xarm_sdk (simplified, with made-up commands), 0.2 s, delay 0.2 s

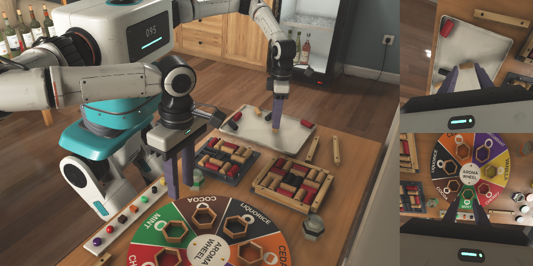R 400 -300 167, 0 0 -100, -17 -99 0, 40. L 463 265 43, 0 0 -100, 32 -95 0, 52. Base. Camera 688 -773 668, -38 75 -55, 89 45 -1
right.set_servo_cartesian([400.0, -300.2, 166.9, 179.8, 0.0, -9.7])
right.set_gripper_position(263)
left.set_servo_cartesian([462.9, 264.5, 43.5, -179.9, 0.0, 18.5])
left.set_gripper_position(345)
base.move(0.0, 0.0, 0.0)

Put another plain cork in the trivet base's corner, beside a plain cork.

right.set_servo_cartesian([400.3, -300.1, 166.7, 179.8, 0.0, -9.7])
left.set_servo_cartesian([463.1, 264.9, 32.6, -179.9, -0.1, 18.6])
left.set_gripper_position(245)
